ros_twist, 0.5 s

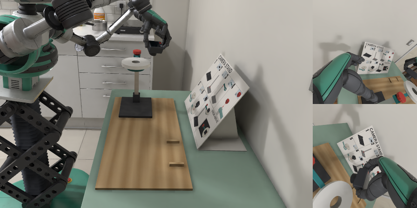R 554 -39 333, -3 -34 -94, 95 28 -13, 53, tips 15 11 124, 24 79 126, 6 79 125, -10 43 56, -22 42 51. L 555 264 331, -2 -89 -46, -100 0 5, 96, tips 15 12 123, 21 -106 124, 4 -106 125, -13 -107 122, -28 -104 102. Base. Camera 508 -1166 622, 5 90 -44, 100 -3 5

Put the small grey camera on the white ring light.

right_twist: {linear: {x: -0.135, y: -0.032, z: -0.021}, angular: {x: -0.58, y: -0.44, z: -0.04}}
right_gripper: {position: 0.038}
right_thumb: {thumb_x: 0.000, thumb_y: 0.000, thumb_z: 0.000}
right_index: {index_x: 0.000, index_y: 0.000, index_z: 0.000}
right_middle: {middle_x: 0.000, middle_y: 0.000, middle_z: 0.000}
right_ring: {ring_x: 0.000, ring_y: 0.000, ring_z: 0.000}
right_little: {little_x: 0.000, little_y: 0.000, little_z: 0.000}
left_twist: {linear: {x: 0.000, y: 0.000, z: 0.000}, angular: {x: 0.00, y: 0.00, z: 0.00}}
left_gripper: {position: 0.096}
left_thumb: {thumb_x: 0.000, thumb_y: 0.000, thumb_z: 0.000}
left_index: {index_x: 0.000, index_y: 0.000, index_z: 0.000}
left_middle: {middle_x: 0.000, middle_y: 0.000, middle_z: 0.000}
left_ring: {ring_x: 0.000, ring_y: 0.000, ring_z: 0.000}
left_little: {little_x: 0.000, little_y: 0.000, little_z: 0.000}
cmd_vel: {linear: {x: 0.000, y: 0.000}, angular: {z: 0.000}}
